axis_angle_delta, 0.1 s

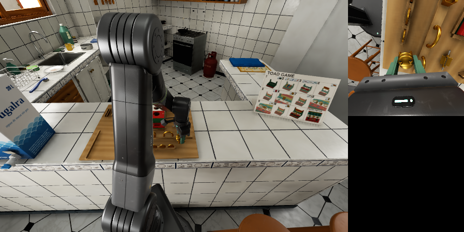R 290 -330 76, 0 0 -100, 98 -21 0, 38. Base. Head -32 42. Camera -99 -46 675, 63 -39 -67, -53 -85 0

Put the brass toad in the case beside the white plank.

position: 5.2 1.0 3.1; rotation: 0.00 0.00 1.00 18.0; gripper: 2.8
base: 0.0 0.0 0.0
